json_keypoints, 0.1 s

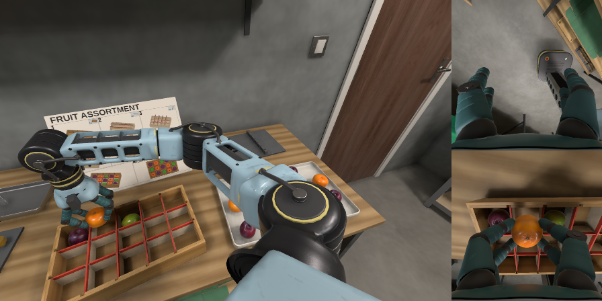R 542 -181 103, 0 -1 -100, -59 -80 1, 34, tips 19 -25 131, 19 25 131, -19 25 130, -19 -25 130. L 321 385 296, 0 0 -100, 0 -100 0, 112, tips 19 66 131, 19 -66 131, -19 -66 131, -19 66 131. Base. Head -62 38. Camera 93 -76 556, 37 -70 -61, -89 -46 0
{"right": {"points": [541.6, -179.7, 222.9, 557.7, -159.0, 102.7, 525.6, -202.5, 103.1], "thumb": [19.0, -24.8, 130.7], "index": [18.6, 25.5, 130.5], "middle": [-18.6, 25.2, 130.5], "ring": [-18.6, -24.5, 130.4]}, "left": {"points": [321.2, 385.2, 416.4, 321.0, 319.1, 296.6, 321.0, 450.8, 296.3], "thumb": [18.6, 66.1, 131.0], "index": [18.6, -66.1, 131.1], "middle": [-18.6, -66.1, 131.1], "ring": [-18.6, 66.1, 131.0]}, "base": [0.0, 0.0, 0.000], "head": [-1.089, 0.660]}

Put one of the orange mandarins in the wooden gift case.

{"right": {"points": [541.4, -180.3, 217.8, 552.8, -165.2, 97.7, 529.6, -196.7, 97.9], "thumb": [19.0, -17.8, 128.5], "index": [18.6, 13.5, 127.1], "middle": [-18.6, 13.6, 127.1], "ring": [-18.6, -13.5, 127.3]}, "left": {"points": [321.4, 385.5, 416.3, 321.1, 319.3, 296.5, 321.2, 451.0, 296.1]}, "base": [0.2, 0.0, 0.000], "head": [-1.086, 0.660]}
